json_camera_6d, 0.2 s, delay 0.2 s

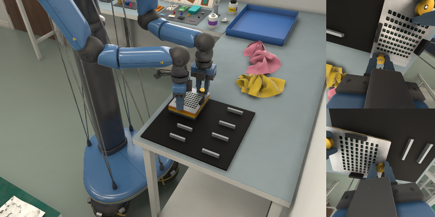R 69 -16 1187, 5 76 65, -12 65 -75, 23. L 168 -80 1253, 5 76 65, -92 -22 32, 23. Base. Camera 822, -5 -76 -65
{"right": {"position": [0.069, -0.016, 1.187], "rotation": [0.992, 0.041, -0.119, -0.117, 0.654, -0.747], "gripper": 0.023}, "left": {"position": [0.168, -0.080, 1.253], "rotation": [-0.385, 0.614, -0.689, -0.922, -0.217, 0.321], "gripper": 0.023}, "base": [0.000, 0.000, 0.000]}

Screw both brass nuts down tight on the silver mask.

{"right": {"position": [0.069, -0.016, 1.186], "rotation": [0.562, 0.519, -0.644, -0.826, 0.399, -0.399], "gripper": 0.000}, "left": {"position": [0.169, -0.081, 1.254], "rotation": [-0.895, 0.321, -0.310, -0.444, -0.567, 0.694], "gripper": 0.000}, "base": [0.000, 0.000, 0.000]}
